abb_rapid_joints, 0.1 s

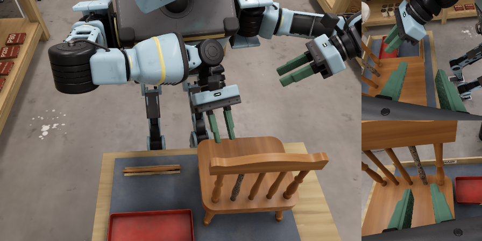R joints 144 6 -95 113 -121 88 -76, 494 68 335, 78 11 -62, 12 -99 -2, 27. L joints 116 69 -52 110 140 -83 120, 407 229 439, -7 -80 -59, -93 27 -26, 44. Torso joints 355. Base. Camera 872 -94 921, -60 8 -79, 15 99 -1
T_ROB_R: MoveAbsJ [143.6,5.7,-95.0,113.3,-121.1,88.4,-76.0], vmax, fine, tool0;
T_ROB_R: g_MoveTo 26.9;
T_ROB_L: MoveAbsJ [116.1,68.7,-51.7,110.2,140.3,-83.5,120.2], vmax, fine, tool0;
T_ROB_L: g_MoveTo 44.3;
Set_torso [354.8];
Set_base [0.0,0.0,0.0];

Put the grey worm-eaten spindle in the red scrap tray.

T_ROB_R: MoveAbsJ [143.3,5.1,-98.1,114.1,-127.6,87.8,-73.9], vmax, fine, tool0;
T_ROB_L: MoveAbsJ [123.4,57.9,-57.8,101.1,132.2,-88.6,128.1], vmax, fine, tool0;
Set_torso [352.4];
Set_base [0.0,-0.3,0.0];
